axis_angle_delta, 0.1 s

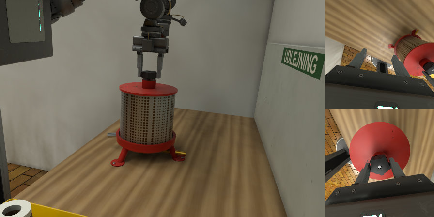R 538 -5 294, 0 0 -100, 98 -19 0, 54. L 567 234 346, 0 0 -100, 4 -100 0, 72. Base. Camera 600 -858 426, -1 96 -28, 100 3 7

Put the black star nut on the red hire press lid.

right position: 0.1 0.0 -0.1; rotation: 0.00 0.00 -1.00 28.5; gripper: 4.4
left position: 0.0 0.0 0.0
base: 0.0 0.0 0.0
